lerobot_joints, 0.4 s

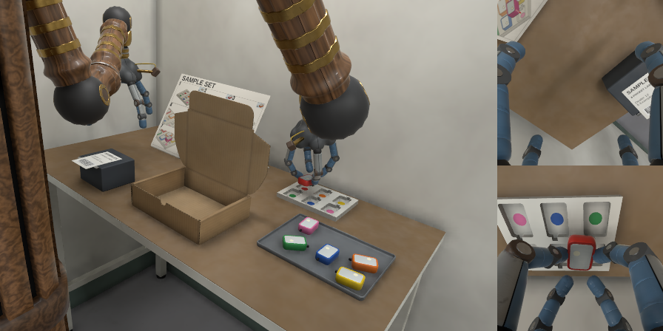R joints 28 36 -68 75 24 -81 -6, 754 -123 873, 21 -4 -98, 72 69 13, 45, tips 0 -36 178, 36 3 178, 0 29 175, -28 0 176. L joints -51 17 90 117 -19 -115 44, 476 439 967, 0 0 -100, 0 -100 0, 195, tips 0 110 179, 110 0 179, 0 -110 179, -110 0 179. Torso joints 560. Base. Camera -220 -588 1319, 75 54 -38, 61 -78 9
{"right_j1.pos": 27.8, "right_j2.pos": 36.2, "right_j3.pos": -68.3, "right_j4.pos": 74.9, "right_j5.pos": 24.2, "right_j6.pos": -81.4, "right_j7.pos": -6.5, "right_grip.pos": 23, "right_thumb_x.pos": 0.0, "right_thumb_y.pos": -36.2, "right_thumb_z.pos": 177.9, "right_index_x.pos": 35.7, "right_index_y.pos": 2.5, "right_index_z.pos": 177.7, "right_middle_x.pos": 0.0, "right_middle_y.pos": 28.8, "right_middle_z.pos": 175.2, "right_ring_x.pos": -28.3, "right_ring_y.pos": 0.1, "right_ring_z.pos": 175.5, "left_j1.pos": -51.5, "left_j2.pos": 16.8, "left_j3.pos": 89.7, "left_j4.pos": 116.6, "left_j5.pos": -18.7, "left_j6.pos": -115.3, "left_j7.pos": 43.6, "left_grip.pos": 100, "left_thumb_x.pos": 0.0, "left_thumb_y.pos": 109.8, "left_thumb_z.pos": 178.8, "left_index_x.pos": 109.7, "left_index_y.pos": 0.0, "left_index_z.pos": 178.8, "left_middle_x.pos": 0.0, "left_middle_y.pos": -109.8, "left_middle_z.pos": 178.8, "left_ring_x.pos": -109.8, "left_ring_y.pos": 0.0, "left_ring_z.pos": 178.8, "t1.pos": 560.0, "forward.pos": 0.0, "left.pos": 0.0, "turn_left.pos": 0.0}

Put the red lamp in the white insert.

{"right_j1.pos": 22.5, "right_j2.pos": 39.4, "right_j3.pos": -67.7, "right_j4.pos": 67.9, "right_j5.pos": 27.1, "right_j6.pos": -74.8, "right_j7.pos": -13.1, "right_grip.pos": 16, "right_thumb_x.pos": 0.0, "right_thumb_y.pos": -30.8, "right_thumb_z.pos": 175.7, "right_index_x.pos": 28.7, "right_index_y.pos": -4.2, "right_index_z.pos": 175.1, "right_middle_x.pos": 0.0, "right_middle_y.pos": 29.1, "right_middle_z.pos": 175.3, "right_ring_x.pos": -28.4, "right_ring_y.pos": 0.1, "right_ring_z.pos": 175.7, "left_j1.pos": -51.5, "left_j2.pos": 16.8, "left_j3.pos": 89.8, "left_j4.pos": 116.6, "left_j5.pos": -18.6, "left_j6.pos": -115.4, "left_j7.pos": 43.5, "left_grip.pos": 100, "left_thumb_x.pos": 0.0, "left_thumb_y.pos": 109.8, "left_thumb_z.pos": 178.8, "left_index_x.pos": 109.7, "left_index_y.pos": 0.0, "left_index_z.pos": 178.8, "left_middle_x.pos": 0.0, "left_middle_y.pos": -109.8, "left_middle_z.pos": 178.8, "left_ring_x.pos": -109.8, "left_ring_y.pos": 0.0, "left_ring_z.pos": 178.8, "t1.pos": 560.0, "forward.pos": -0.1, "left.pos": 0.0, "turn_left.pos": 0.0}
